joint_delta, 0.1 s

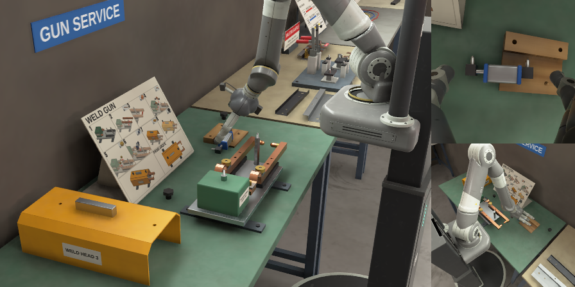R joints -32 33 -25 140 -1 -26 106, 541 26 86, 54 -6 -84, 16 -97 17, 142, tips 0 -84 175, 30 118 163, 0 81 178, -30 122 159. Torso joints 860. Base. Camera -301 1595 851, 45 -79 -42, -87 -49 0

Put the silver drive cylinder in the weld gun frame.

R506545507489523458521500t500501500i500507494m500500500r500503497 B500500500
